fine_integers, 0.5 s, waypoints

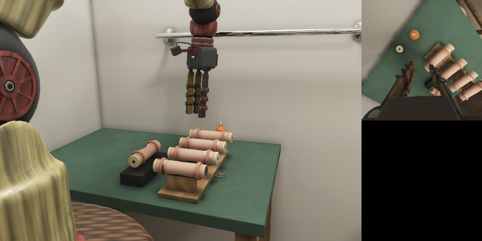R 665 -260 132, -3 8 -100, -92 -39 0, 44. Camera -233 -183 336, 97 -3 -26, -4 -100 -2
66505,-26029,13161,-25709,17118,1106,4375

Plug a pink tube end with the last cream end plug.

74412,-24930,6525,-29093,14523,-5015,4376
